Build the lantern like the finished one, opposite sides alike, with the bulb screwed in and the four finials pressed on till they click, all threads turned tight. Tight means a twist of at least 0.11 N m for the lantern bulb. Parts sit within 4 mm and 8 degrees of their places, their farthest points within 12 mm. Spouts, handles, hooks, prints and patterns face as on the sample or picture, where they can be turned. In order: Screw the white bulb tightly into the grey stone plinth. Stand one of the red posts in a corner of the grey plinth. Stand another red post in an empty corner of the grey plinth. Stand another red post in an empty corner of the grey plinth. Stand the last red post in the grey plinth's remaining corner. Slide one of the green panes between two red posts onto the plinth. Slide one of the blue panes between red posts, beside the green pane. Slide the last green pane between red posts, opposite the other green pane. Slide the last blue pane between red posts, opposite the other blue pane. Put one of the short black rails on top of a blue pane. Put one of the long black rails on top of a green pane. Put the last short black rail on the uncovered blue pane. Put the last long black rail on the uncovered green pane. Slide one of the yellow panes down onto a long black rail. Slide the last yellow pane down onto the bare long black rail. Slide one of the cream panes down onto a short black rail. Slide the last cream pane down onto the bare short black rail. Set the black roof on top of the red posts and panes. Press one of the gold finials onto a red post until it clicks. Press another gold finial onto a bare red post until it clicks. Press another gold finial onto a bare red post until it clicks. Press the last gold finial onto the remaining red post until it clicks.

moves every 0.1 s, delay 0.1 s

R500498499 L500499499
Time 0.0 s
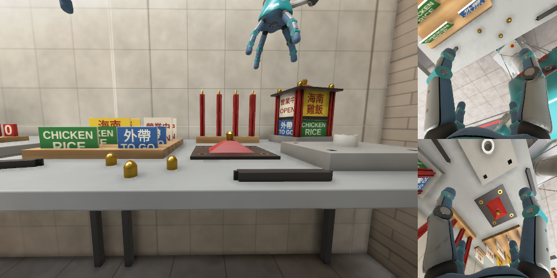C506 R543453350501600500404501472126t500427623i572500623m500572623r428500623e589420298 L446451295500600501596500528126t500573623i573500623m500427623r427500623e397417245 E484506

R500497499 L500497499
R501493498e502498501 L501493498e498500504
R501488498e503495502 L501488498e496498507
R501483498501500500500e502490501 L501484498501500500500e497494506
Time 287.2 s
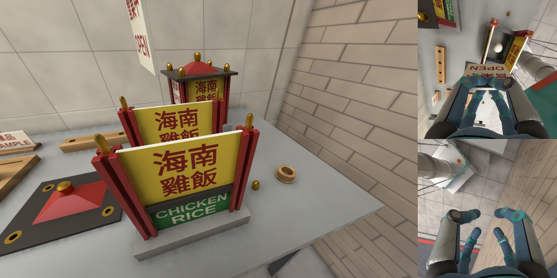C535 R609498249500600500598500483037t500475623i525500624m500525623r475500623e637445182 L484485306500600499596500474005t500509623i509500622m500490623r489500623e414448312 E515535

L549502494500517500500
L544506495501514500500m499513493
L539509495501509499500
L526513496500504499500
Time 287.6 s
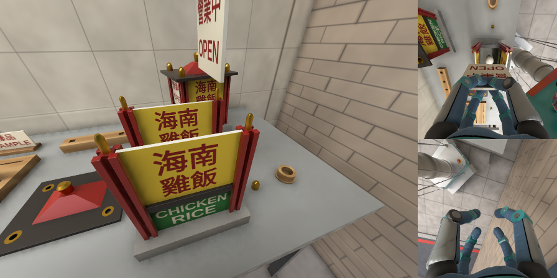C535 R609498249500600500598500483037t500475623i525500624m500525623r475500623e637445182 L504488303499600500589501455005t500509623i509500622m500490623r489500623e434449314 E515535

L514514498
L505509499
hold
hold
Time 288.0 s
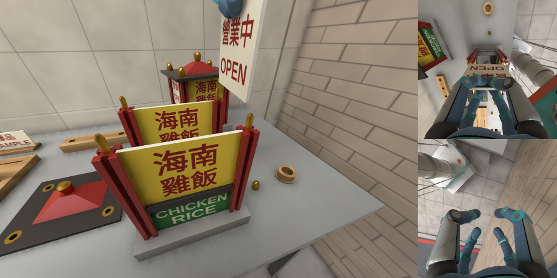C535 R609497249500600500598500483037t500475623i525500624m500525623r475500623e637445182 L508492303500600500589500454005t500509623i509500622m500490623r489500623e438451315 E515535

hold
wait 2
L499500499m499513493
L499502499m499513493
L500504499499499500500m499513493r513501493
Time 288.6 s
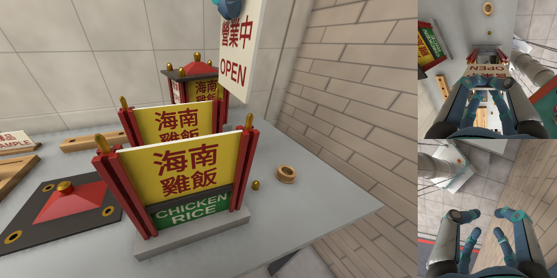C535 R609497249500600500598500483037t500475623i525500624m500525623r475500623e637445182 L508493303500600500589500454005t500509623i509500622m500490623r489500623e438452315 E515535

L500504499m499513493r513501493
L500504498499499499500m499513493r513501493
L499504498m499513493r513501493
L499504499m499513493r513501493
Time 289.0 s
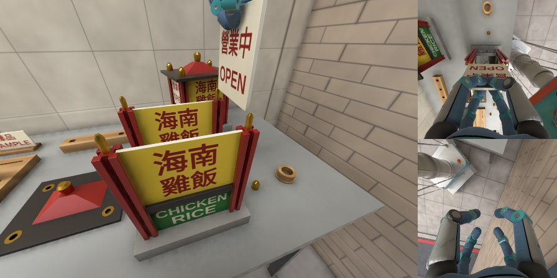C535 R609497249500600500598500483037t500475623i525500624m500525623r475500623e637445182 L508495303501600498589499455005t500509623i509500622m500490623r490500623e437454315 E515535

L500504500m499513493r513501493
L500504500m498513493r513501493
L500504499i488501493m498513493r513501493
L500504499i488501493m498513493r513501493
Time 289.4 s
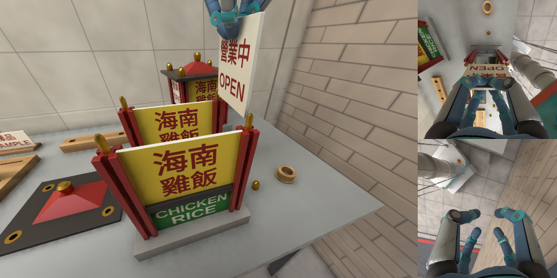C535 R609497249500600500598500483037t500475623i525500624m500525623r475500623e637445182 L508498303501600498589499455005t500509623i509500622m500490623r489500623e437455315 E515535

L500504499i489501493m498513493r513501493
L499504499i489501493m498513493r513501493
L499504499500499500500i489501493m498513493r513501493
L500504500i489501494m498513493r513501493
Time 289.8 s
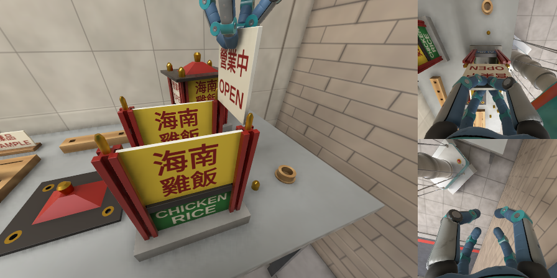C535 R609497249500600500598500483037t500475623i525500624m500525623r475500623e637445182 L508500303501600498590499456005t500509623i509500622m500490623r489500623e437456316 E515535

L500504499500500500500i489501494m498513493r513501493
L500503499i489501494m498513493r513501493
Li489501494m498513493r513501493
Li489501494m498513493r513501493
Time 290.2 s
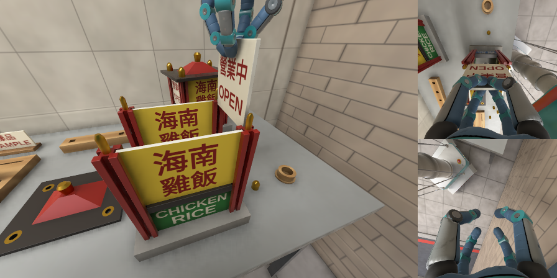C535 R609497249500600500598500483037t500475623i525500624m500525623r475500623e637445182 L508502303501600498590499456005t500509623i509500622m500490623r489500623e437457316 E515535

Li489501494m498513493r513501493
Li489501494m498513493r513501493
L500502499i489501494m498513493r513501493
L499509499i489501494m498513493r513501493
L499518499i489501494m498513493r513501493
L500525500i489501494m498513493r513501493
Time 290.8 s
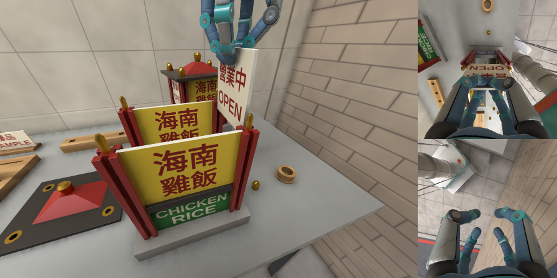C535 R609497249500600500598500483037t500475623i525500624m500525623r475500623e637445182 L508506303501600498590499456005t500509623i509500622m500490623r490500623e436460316 E515535

L500529500i489501494m498513493r513501493
L499530499i489501494m498513493r513501493
L499527499i489501494m498513493r513501493
L500521499i489501494m498513493r513501493
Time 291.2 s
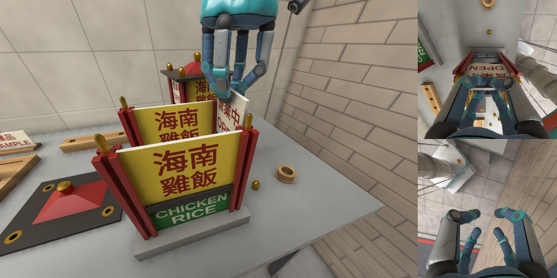C535 R609497249500600500598500483037t500475623i525500624m500525623r475500623e637445182 L508519303500600498590499456005t500509623i509500622m500490623r490500623e436467317 E515535

L500516499i489501494m498513493r513501493
L499512500i489501494m498513493r513501493
L499508500i489501494m498513493r513501493
Li489501494m498513493r513501493
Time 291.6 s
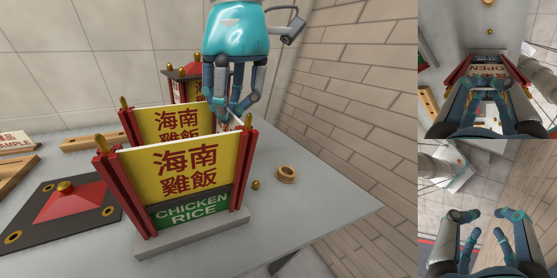C535 R609497249500600500598500483037t500475623i525500624m500525623r475500623e637445182 L507525303500600498590499456005t500509623i509500622m500490623r490500623e436471317 E515535

Li489501493m498513493r513501492
Li489501493m498513493r513501492
L500499499i489501494m498513493r513501493
Lt500495498i494500497m499507497r507500497
Lt500501500i500500501m500501500r500500501
Lt500502500i501500500m500499500r499500500
Lt500503500i503500500m500497500r498500500
Lt500503499i504500499m500496499r496500499
Lt500508500i508500500m500492500r492500500
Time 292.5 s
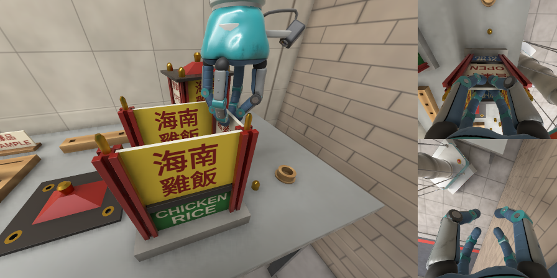C535 R609497249500600500598500483037t500475623i525500624m500525623r475500623e637445182 L508526303500600498590499456011t500512623i512500622m500487623r487500623e436471317 E515535

Lt500508500i509500501m500493500r491500500
Lt500505500i505500501m500495500r496500500
Lm500498500r499500500
hold
L500494499
